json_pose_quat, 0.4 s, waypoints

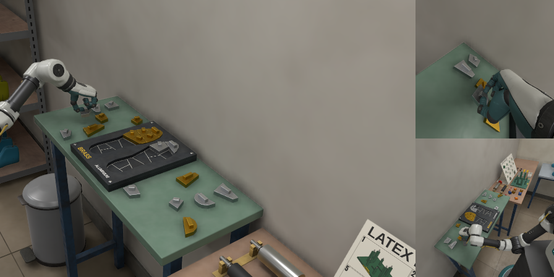R 556 -269 50, 6 -3 -100, 87 -49 7, 2, tips 18 32 107, 19 56 108, 7 43 67, -10 40 59, -21 40 53. Base. Camera -680 -1198 829, 81 29 -50, 37 -92 7
{"arm": {"position": [0.556, -0.269, 0.050], "rotation": [0.030, 0.864, 0.502, 0.017], "gripper": 0.002, "thumb": [0.018, 0.032, 0.107], "index": [0.019, 0.056, 0.108], "middle": [0.007, 0.043, 0.067], "ring": [-0.010, 0.040, 0.059], "little": [-0.021, 0.040, 0.053]}, "base": [0.000, 0.000, 0.000]}

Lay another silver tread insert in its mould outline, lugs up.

{"arm": {"position": [0.536, -0.360, 0.062], "rotation": [0.027, 0.838, 0.544, 0.017], "gripper": 0.000, "thumb": [0.018, 0.035, 0.105], "index": [0.020, 0.048, 0.105], "middle": [0.007, 0.044, 0.063], "ring": [-0.011, 0.042, 0.056], "little": [-0.021, 0.041, 0.051]}}
